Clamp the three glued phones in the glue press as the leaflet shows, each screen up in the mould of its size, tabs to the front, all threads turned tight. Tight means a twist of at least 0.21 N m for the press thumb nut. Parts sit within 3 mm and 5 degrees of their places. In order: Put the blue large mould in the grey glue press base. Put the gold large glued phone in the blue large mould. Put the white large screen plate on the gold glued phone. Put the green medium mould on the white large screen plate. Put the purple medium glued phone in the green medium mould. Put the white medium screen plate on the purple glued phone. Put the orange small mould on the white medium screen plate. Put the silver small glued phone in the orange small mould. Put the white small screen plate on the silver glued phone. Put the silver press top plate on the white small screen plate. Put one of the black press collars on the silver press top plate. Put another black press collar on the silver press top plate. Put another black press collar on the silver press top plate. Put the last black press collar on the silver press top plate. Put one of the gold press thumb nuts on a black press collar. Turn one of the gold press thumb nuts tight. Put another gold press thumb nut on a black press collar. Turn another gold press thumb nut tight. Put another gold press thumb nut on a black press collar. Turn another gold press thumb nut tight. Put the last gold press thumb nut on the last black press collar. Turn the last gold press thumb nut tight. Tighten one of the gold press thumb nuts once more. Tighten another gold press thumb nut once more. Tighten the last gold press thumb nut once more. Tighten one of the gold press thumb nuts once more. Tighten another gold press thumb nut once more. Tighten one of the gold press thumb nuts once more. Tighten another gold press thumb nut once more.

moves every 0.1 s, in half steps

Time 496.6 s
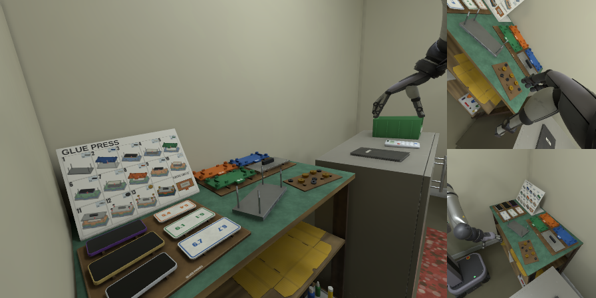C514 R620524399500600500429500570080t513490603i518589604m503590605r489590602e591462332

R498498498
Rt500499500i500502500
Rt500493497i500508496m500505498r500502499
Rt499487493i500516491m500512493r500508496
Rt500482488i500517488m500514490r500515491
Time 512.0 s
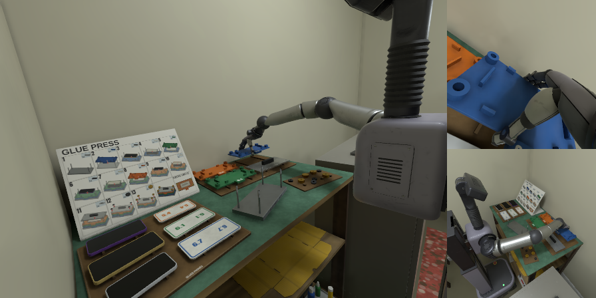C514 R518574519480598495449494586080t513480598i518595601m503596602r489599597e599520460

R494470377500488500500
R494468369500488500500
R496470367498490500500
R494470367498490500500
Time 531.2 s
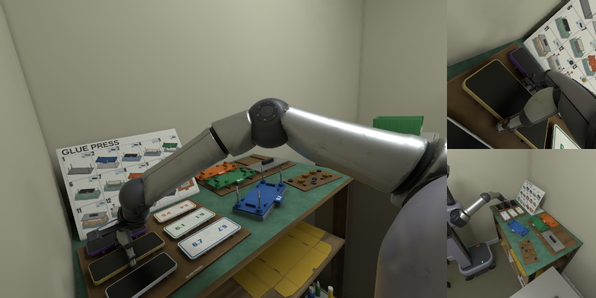C514 R426587356494600494431500572075t513495604i517584606m503582605r489583602e515514343

Rt501529500i500485501m500495500r500497500
R504488501t501526500m500492500r500496501
R508468501
R526452515500498500500t500524500
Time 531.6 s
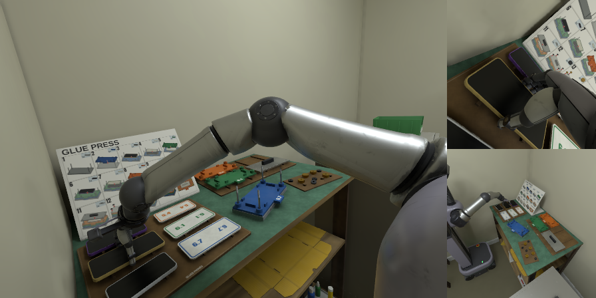C514 R426585357494600494431500572072t513498605i518583605m503583605r489583602e516513343

R555448533r501497500e557452535
R580450551500496500500e578446549
R595456560500494500500e590448551
R601458561500492500500e597452548
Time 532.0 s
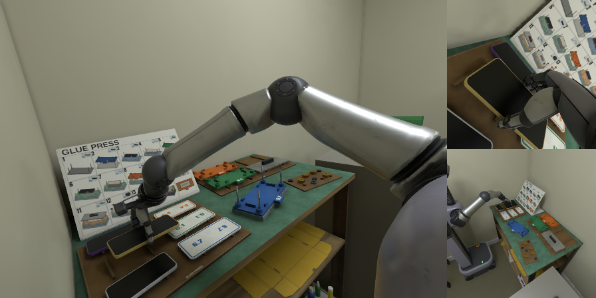C514 R438577364494600494429500570072t513498605i518582605m503583605r490583602e527504350

R603462562500494500500e602462545
R603460562500494500500
R603462562500494500500
R601462561500494500500
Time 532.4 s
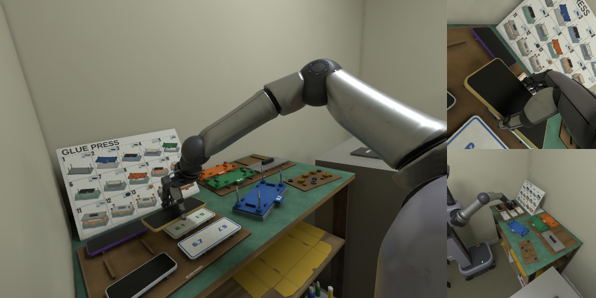C514 R456571376494600494426500568072t513498605i518582605m503583605r490583602e546497358

R601464561500494500500e610498532
R602468564500494498500e610510530
R604472564500494498500
R604478564500494498500
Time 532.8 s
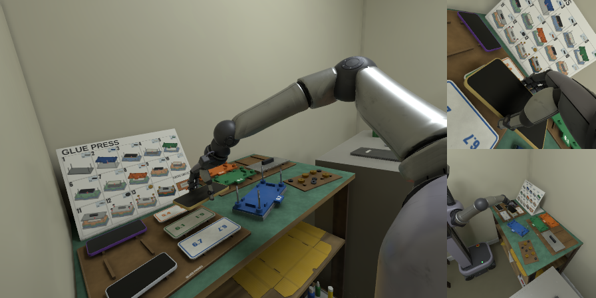C514 R474565388494600494424500565072t513498605i518582605m503583605r490583602e566498363

R604486564500494500500
R604490564500492500500e601542513
R604494566t499524500i500486502m501491501r500496501e596548510
R604496566500494498500e589552504
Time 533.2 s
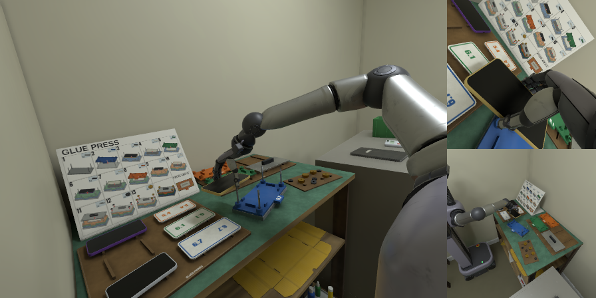C514 R493563400494600493421500561072t513498605i518582605m503583605r490583602e584505365

R604498566500494498500
R602502564500492498500
R601508561
R584530550500494500500
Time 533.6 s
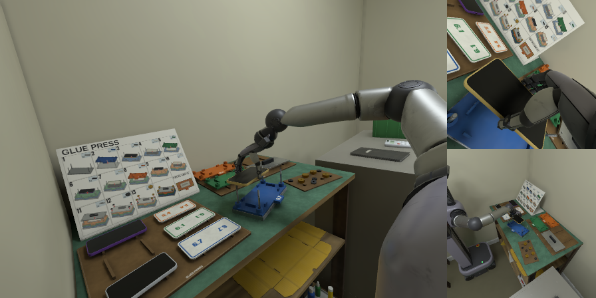C514 R512564412495600493419500558072t513498605i518582606m504582606r489583603e597513365

R557562535
R531578518
R513570506
R504546501
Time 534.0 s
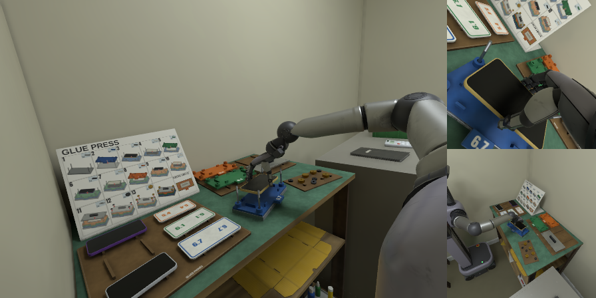C514 R519574417495600492418500557072t513498605i518582606m504582606r489583603e601519365

hold
hold
R498498498
hold
hold
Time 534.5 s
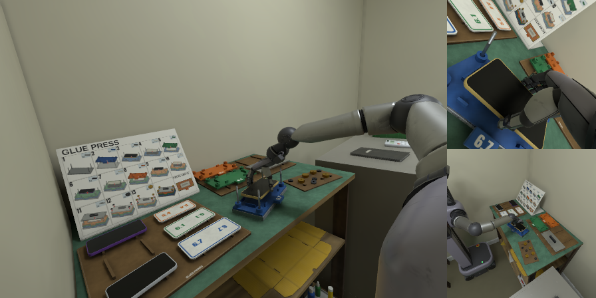C514 R520579417495600493418500557072t513498605i518582606m504582606r489583603e601520365

R499504492505498497500
R500512488507496495500
R500516488
R501518492503498496500
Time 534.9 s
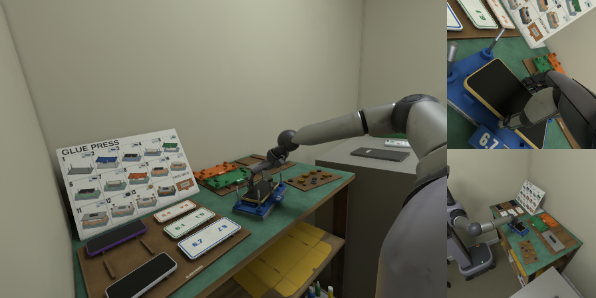C514 R520582415497600495417500556072t513498605i518582606m504582606r489583603e601520365

R500516498
R498514498
R498508498
Ri499485501m500492500r500497500
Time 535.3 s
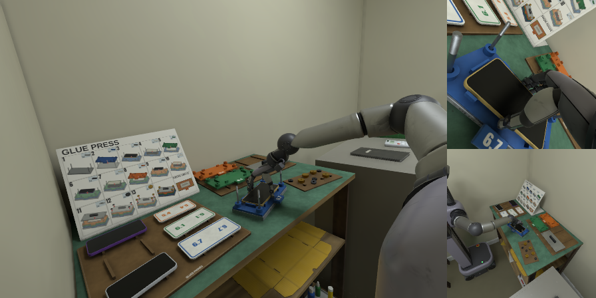C514 R520584415498600496417501555072t513498605i518582606m504582606r489583603e600520366

R500500498
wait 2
Rt500512501i500493501m500496500r500498500
R498502498t501500500i500500501m500500501r500500501
Rt500499500i500502500m500502500r500502500
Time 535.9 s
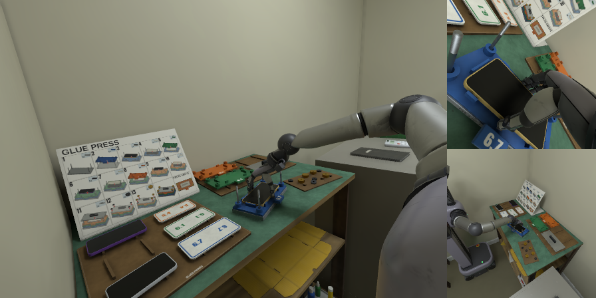C514 R520584415498600496417500555074t513496604i518584606m503583606r489583603e601520366

Rt500498500i500502500m500503500r500503500
Rt500497500i500503499m500504500r500504500
Rt500497500m500504500r500504500
Rm500504501
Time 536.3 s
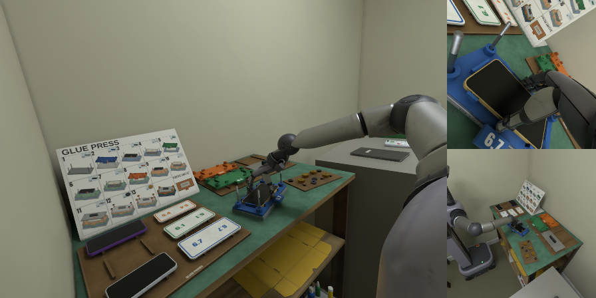C514 R520584415498600496417500556079t513494605i518586605m503586605r489588603e600520366

Rm500504500
Rt500497499m500504500
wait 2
R500500498t500497499
R500488498t500496499m501501500e504502499
R497468495m501500500e507500497
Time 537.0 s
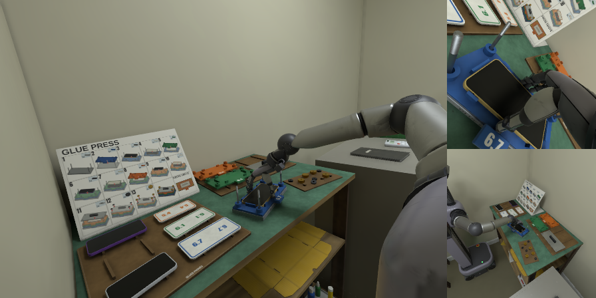C514 R520584415498600496417501555080t513493604i518587605m504590606r489588603e601520366

R483444483500504500500m500499500
R464426461500508500500t499500500
R446418441500510502500t500501500i500501500m499499500
R436416429500512502500
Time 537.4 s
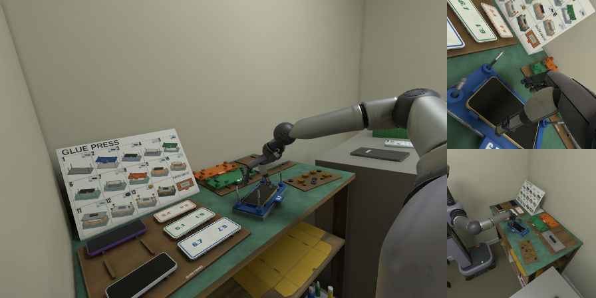C514 R515573410497600496419501559080t513490604i518587605m504589605r489588603e600516364

R427432421498512502500
R422460416498514500500e450444495
R419494412498516502500
R417522409498516502500
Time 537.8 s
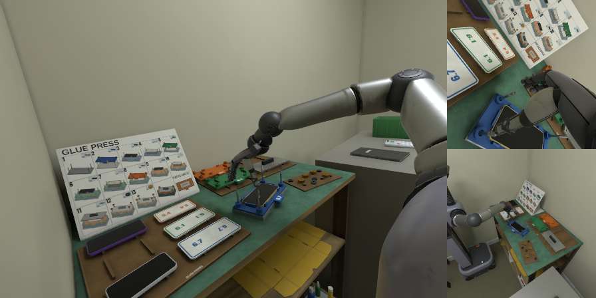C514 R502564396497600495424501565080t513491603i518588605m503589605r489588603e592506363

R417540409498516502500e414456501
R419550412500516502500e402466502
R419550412499514504500e396476501
R422550414499514504500e395486497
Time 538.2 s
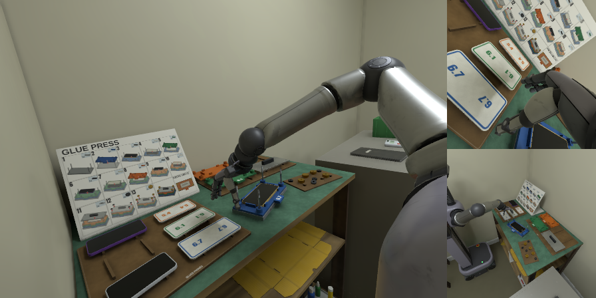C514 R487572380495600495431500572080t513491603i518588605m503589605r489588603e575499363

R432542427497512504500e405494495
R448532442498510502500e425502496
R466518463500508502500e452502497
R483510481
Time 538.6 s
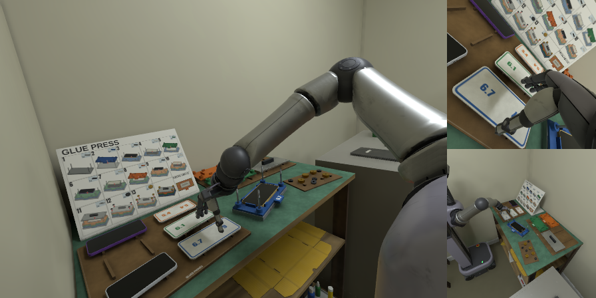C514 R477579369494600495436500577080t513491603i518588605m503589605r489588603e561498362

hold
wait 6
R500500500
hold
hold
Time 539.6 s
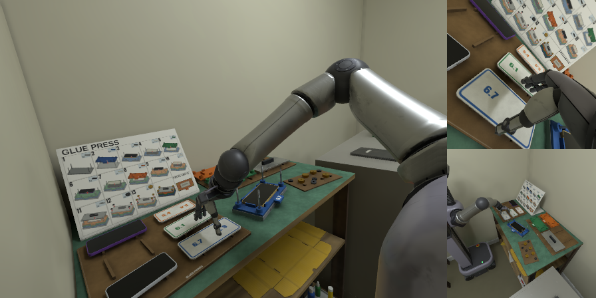C514 R476579369493600495436500577080t513491603i518588605m503589605r489588603e559498362

R501512496
R503526496498498500500
R503532496
R501530496
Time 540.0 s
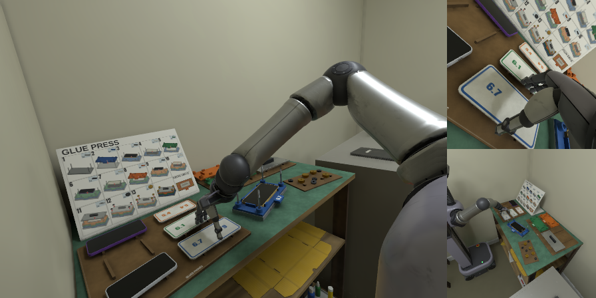C514 R477583369494600494436500577080t513491603i518588605m503589605r489588603e559500363

R499526496500500500500
R498522498
R500516498
hold
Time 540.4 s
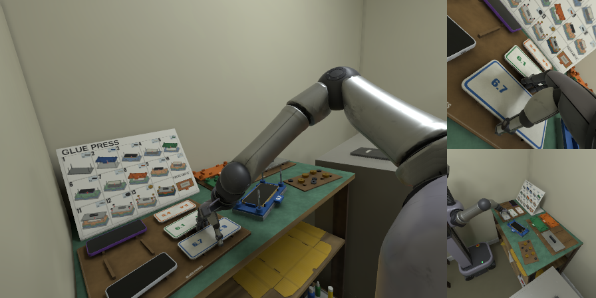C514 R477587368494600494436501577080t513491603i518588605m503589605r489588603e557502364

hold
hold
Rt500507501i500496501m500496500r500497500
Ri500495501r500496500
Rt500506501i500495501m500496500
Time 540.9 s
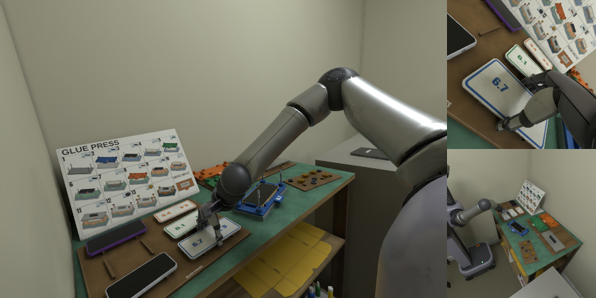C514 R477588368494600494436500577077t513496604i518584606m503586605r489586603e557502364

Rt500501500i500497500m500496500r500496500
Ri500501500m500495500r500496500
Rt500506501i500499500m501500500r500495500
Rt500512502i500496501r500497500
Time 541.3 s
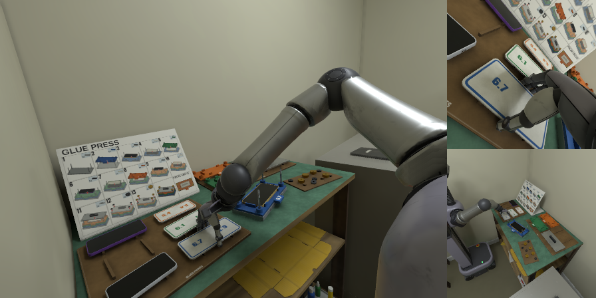C514 R477588368494600494436500577075t513496604i518584606m504583605r489582602e557502364

Rt499516501i500493501m500499500r500499500
R498494500t499514501
R500476500
R505454505t499512501m500497500r501497501
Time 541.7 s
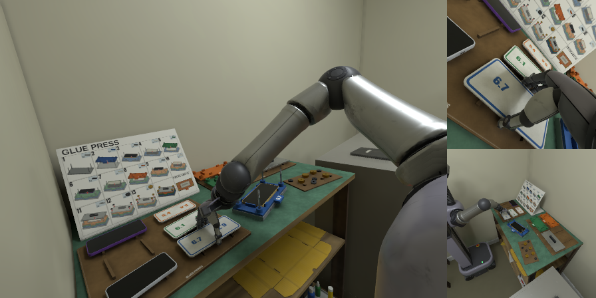C514 R477586369494600494436500577073t513498605i518584605m503584605r489583602e557501364

R519430520500496500500
R534414537500494500500
R549410554500490500500e595484493
R559414566500488500500r500498500e604500497
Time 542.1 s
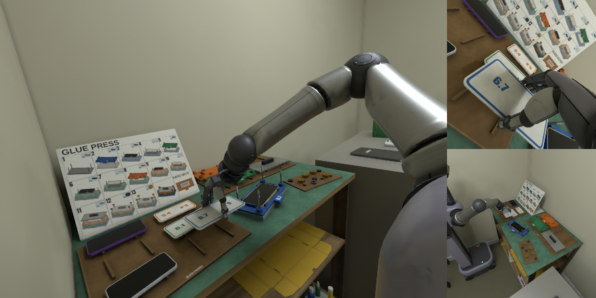C514 R483571376494600494433500574073t513498605i518583605m503584605r490583602e569497362

R569432576500488500500e605520503
R576450585500486500500e599534504
R581470590500484498500e592546507
R583482592502484498500e582554507
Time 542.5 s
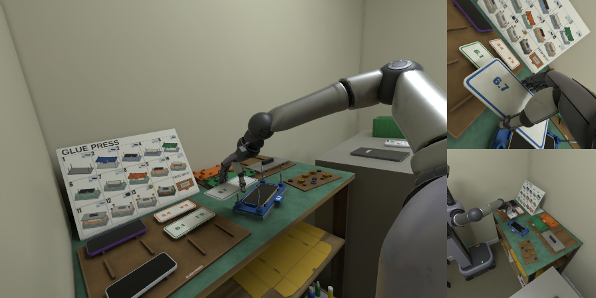C514 R497563391494600493427501568073t513498605i518583605m503584605r489583602e587502363

R585494593502484498500e572558505
R583502592500484500500e558558505
R583512592500484500500e548558505
R579524588500486498500e536552505
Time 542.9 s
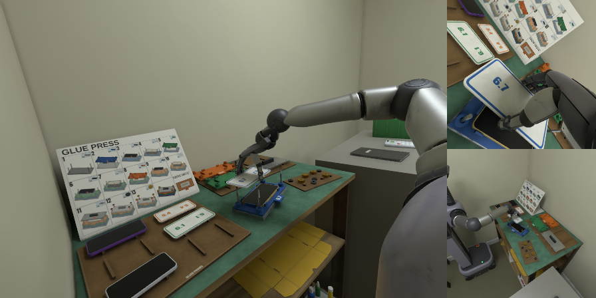C514 R512564408494600492420501561073t513498605i518583605m503584605r489584602e598512364

R564550571502488498500
R544574549502492498500
R524576527
R510560510
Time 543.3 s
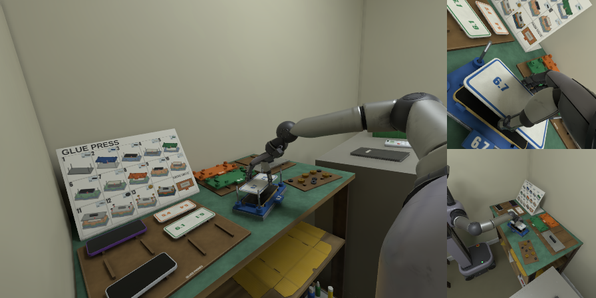C514 R519576417496600492418501557073t513498605i518583605m503584605r489584602e601519365

R502534500500498500500
R500514498
hold
hold
R498498498
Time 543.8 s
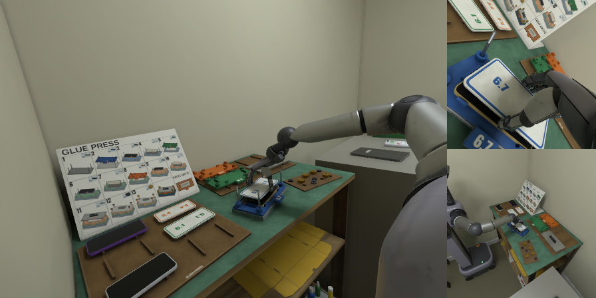C514 R520579417495600492417501556073t513498605i518583605m503584605r489584602e601521366

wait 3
R496498497
Rt501511501
hold
hold
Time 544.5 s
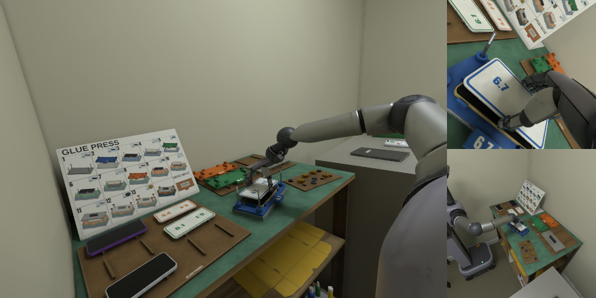C514 R519579417495600492417501556073t513498605i518583605m503584605r489583602e600520366

R503508492500498498500
R506518487501498496500
R504522489
R501520492
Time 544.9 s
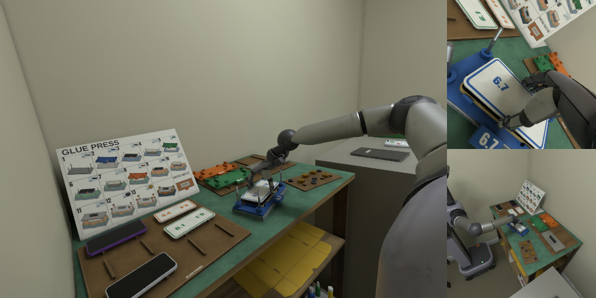C514 R520582416497600492417502556073t513498605i518583605m503584605r489583602e601521366

hold
hold
R500500498
hold
Rt499511501i499493502m501497501r500497501
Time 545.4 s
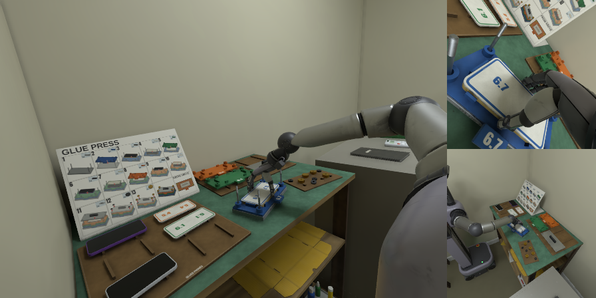C514 R520583415497600492417502556073t513498605i518583605m503584605r489583602e601521366

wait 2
Rt500506501i500496501m500499500r500499500
R498500498t501500500i501500500m500500499r500500499
Rt500499500i500502500m500502500r500502500
Rt500498500i500503499m500503500r500503500
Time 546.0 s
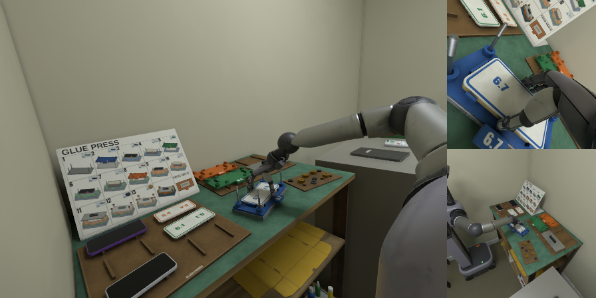C514 R520584415497600492417502556077t513496604i518586605m504585605r489585602e601521366

Rt500497500i500503499m500504500r500504500
Rt500494499i500504498m500504500r500504500
Ri500506498
Ri500505498m499501500
Ri500502500
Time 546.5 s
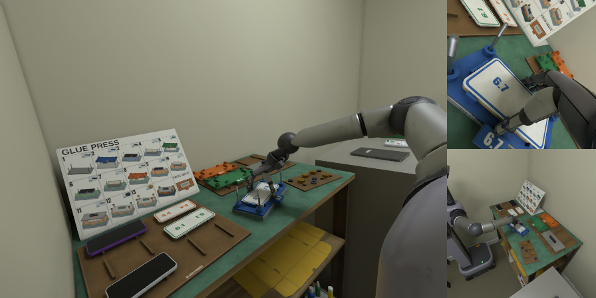C514 R520584415497600492417502556080t513490604i517589604m504589606r489589602e601521366

hold
hold
hold
R500488500
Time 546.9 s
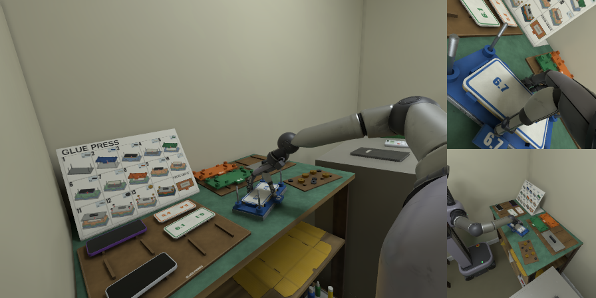C514 R520584415497600492417502556080t513490603i517587605m503589606r489589602e601521366

R500474500
R500452498
R498430498
R498416498t499500500
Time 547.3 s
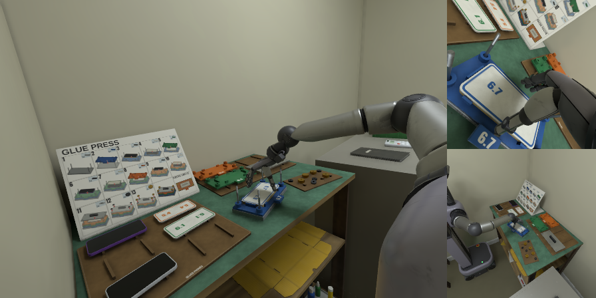C514 R520577415497600492417502556080t513490603i517587605m503589606r489589602e601519365

R498412498e505486493
R498424498
R500442498
R498462498
